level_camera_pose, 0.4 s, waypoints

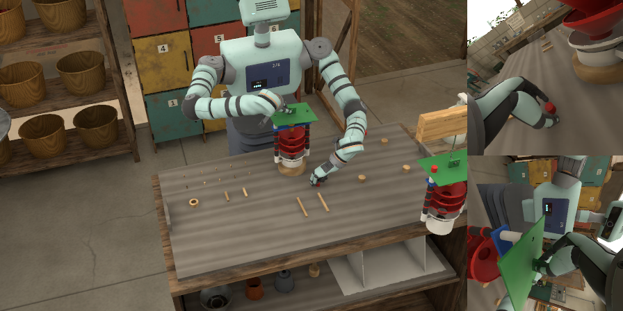R 117 1014 1542, 66 70 26, -27 -10 96, 0, tips 13 30 105, 14 45 106, 5 37 58. L 215 1272 1428, -12 97 23, 88 0 47, 19, tips 12 -17 104, 13 -61 105, 6 -37 62. Base. Camera 1306, -5 62 79, 100 8 0
R529754635566570526473490596000t500500500i500500500m500500500 L554818607488597523588500547019t500500500i500500500m500500500 B500500500

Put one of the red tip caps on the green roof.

R529754635568568526473490596000t502506498i501495499m500500501 L554818607488597523588500547020
